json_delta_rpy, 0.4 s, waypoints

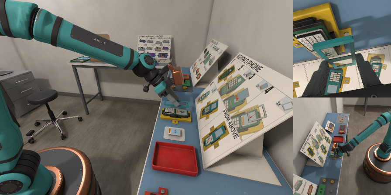R 591 501 65, 67 18 -72, -26 96 0, 47. Camera 728 -37 380, -42 77 -48, 88 47 -2

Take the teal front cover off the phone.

{"arm": {"position": {"x": -19.9, "y": 70.4, "z": -27.4}, "rotation": {"roll": 0.4, "pitch": -0.2, "yaw": 0.0}, "grip": 0.34}}
